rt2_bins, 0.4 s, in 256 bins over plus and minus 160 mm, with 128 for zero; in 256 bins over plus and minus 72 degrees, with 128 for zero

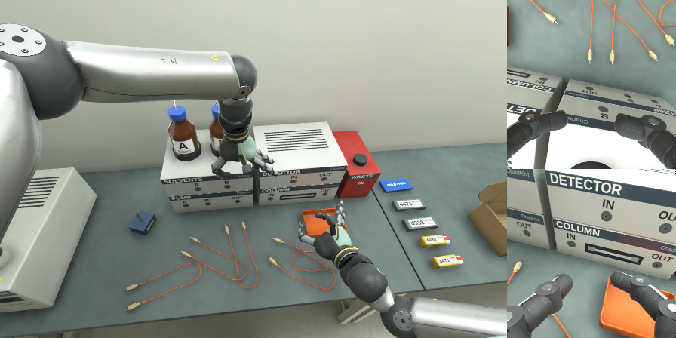R 472 -213 165, 89 21 -41, 30 -94 14, 36, tips 0 -28 145, 23 101 131, 0 26 146, -23 101 131. L 571 -10 277, 0 1 -100, -15 99 1, 40, tips 0 29 129, 23 -101 130, 0 -28 131, -23 -101 130. Base. Camera 132 -10 798, 66 -6 -75, -10 -100 0

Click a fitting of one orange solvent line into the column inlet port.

0 128 128 128 128 128 128 182 128 128 128 128 128 128 128 128 128 128 128 128 128 128 66 128 128 128 174 128 128 128 128 128 128 128 128 128 128 128 128 128 128 128
